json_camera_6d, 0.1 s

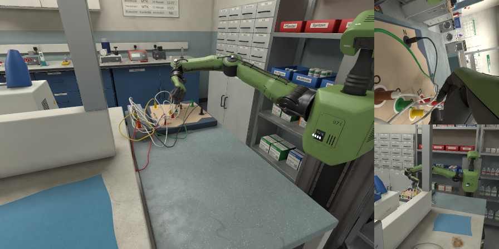R -75 -102 933, -49 87 -4, 59 29 -76, 6, tips 18 32 106, 18 62 108, 6 44 74, -10 41 66. Base. Camera 411, 1 -89 -45
{"arm": {"position": [-0.075, -0.102, 0.933], "rotation": [0.646, 0.396, 0.653, 0.585, 0.292, -0.756], "gripper": 0.006, "thumb": [0.018, 0.032, 0.106], "index": [0.018, 0.062, 0.108], "middle": [0.006, 0.044, 0.074], "ring": [-0.010, 0.041, 0.066]}, "base": [0.000, 0.000, 0.000]}

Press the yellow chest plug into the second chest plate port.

{"arm": {"position": [-0.080, -0.095, 0.934], "rotation": [0.656, 0.404, 0.637, 0.564, 0.299, -0.770], "gripper": 0.006, "thumb": [0.018, 0.032, 0.106], "index": [0.018, 0.062, 0.108], "middle": [0.006, 0.044, 0.074], "ring": [-0.010, 0.041, 0.066]}, "base": [0.000, 0.000, 0.000]}
